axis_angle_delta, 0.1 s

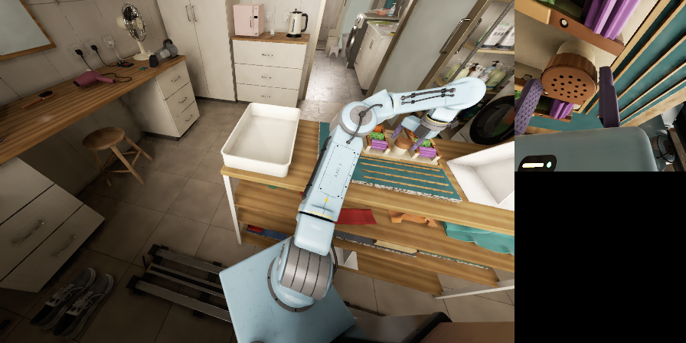R 215 -593 73, 0 0 -100, -100 0 0, 70. Base. Camera 11 151 492, 60 -28 -75, -43 -91 0

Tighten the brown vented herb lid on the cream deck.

position: 0.4 -1.5 0.1; rotation: 0.00 0.00 1.00 27.0
base: 0.0 0.0 0.0
